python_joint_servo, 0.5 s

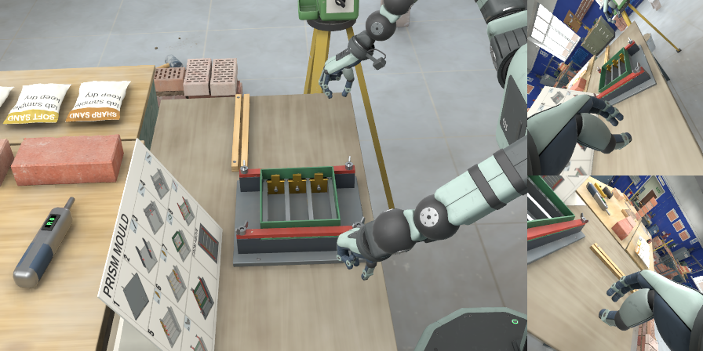R joints 162 44 15 128 39 7 -22, 464 -295 151, 0 0 -100, 100 -8 0, 22, tips 12 22 104, 20 56 105, 5 57 105, -8 33 55. L joints 158 36 -11 108 -13 -36 -79, 465 297 148, 1 0 -100, -51 86 -1, 22, tips 13 -22 105, 20 -57 106, 5 -57 105, -8 -34 55. Torso joints 721. Base. Camera 581 1163 1065, 4 -78 -63, -100 -1 -5
right.servo_j([2.833, 0.773, 0.254, 2.234, 0.685, 0.122, -0.390])
right.gripper.move(0.022)
right.move_thumb(0.012, 0.022, 0.104)
right.move_index(0.020, 0.056, 0.105)
right.move_middle(0.005, 0.057, 0.105)
right.move_ring(-0.008, 0.033, 0.055)
left.servo_j([2.750, 0.620, -0.199, 1.881, -0.226, -0.625, -1.373])
left.gripper.move(0.022)
left.move_thumb(0.013, -0.022, 0.105)
left.move_index(0.020, -0.057, 0.106)
left.move_middle(0.005, -0.057, 0.105)
left.move_ring(-0.008, -0.034, 0.055)
torso.move(0.721)
base.move(0.000, 0.000, 0.000)

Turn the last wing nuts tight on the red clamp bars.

finish()
